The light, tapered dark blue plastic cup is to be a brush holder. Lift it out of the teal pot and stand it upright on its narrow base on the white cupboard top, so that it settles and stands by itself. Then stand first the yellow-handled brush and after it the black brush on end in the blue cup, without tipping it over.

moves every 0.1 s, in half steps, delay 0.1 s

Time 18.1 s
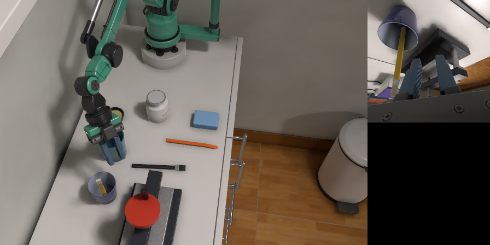C553 R464687365522591464574509567026

R567526519535456542500
R565526519533456542500
R565526519532456544500
R565524517530458547500
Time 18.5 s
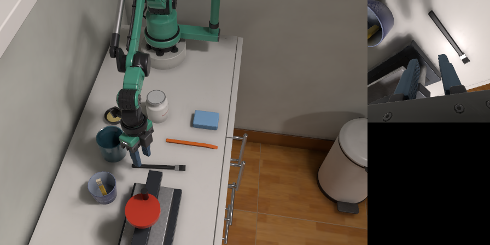C553 R475692368503599488550509586026

R567522517529460551500
R564522515525462552500
R564522515521466551500
R558518513516472548500
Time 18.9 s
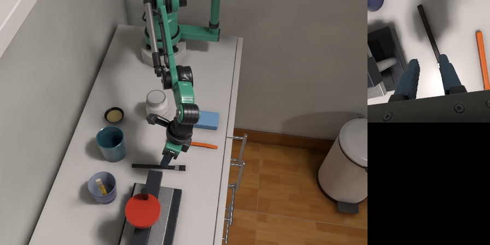C553 R489696372467594503521504598026

R547514509512478540500
R536510507508484529500
R519506504503492516500
R506502501
